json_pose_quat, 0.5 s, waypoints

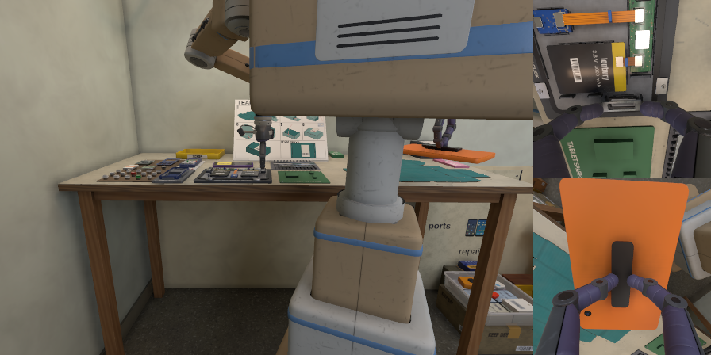R 333 -165 939, 0 0 -100, -87 50 0, 10, tips 0 -13 144, 0 14 145. L 297 364 826, 0 0 -100, 92 39 0, 41, tips 0 29 130, 0 -29 131. Base. Camera -552 -9 1029, 89 38 -25, 39 -92 1
{"right": {"position": [0.333, -0.165, 0.939], "rotation": [0.001, -0.499, 0.866, -0.001], "gripper": 0.010, "thumb": [0.000, -0.013, 0.144], "index": [0.000, 0.014, 0.145]}, "left": {"position": [0.297, 0.364, 0.826], "rotation": [0.002, -0.552, -0.834, 0.001], "gripper": 0.041, "thumb": [0.000, 0.029, 0.130], "index": [0.000, -0.029, 0.131]}, "base": [0.000, 0.000, 0.000]}

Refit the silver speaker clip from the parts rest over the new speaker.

{"right": {"gripper": 0.000, "thumb": [0.000, 0.023, 0.119], "index": [0.000, -0.035, 0.103]}, "left": {"position": [0.300, 0.363, 0.825], "rotation": [0.001, -0.553, -0.833, 0.000], "gripper": 0.026, "thumb": [0.000, 0.019, 0.126], "index": [0.000, -0.014, 0.125]}}
